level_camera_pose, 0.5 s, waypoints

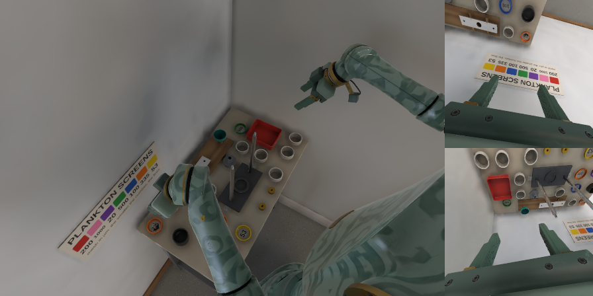R 247 669 635, -49 85 20, -37 1 -93, 74. L -158 657 291, -46 85 27, -52 0 -85, 74. Base. Camera 1051, -1 83 55, 100 1 0
R562667409451585520463501407074 L460664323454585527448500415074 B500500500

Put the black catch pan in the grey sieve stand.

R562679409 L460676323
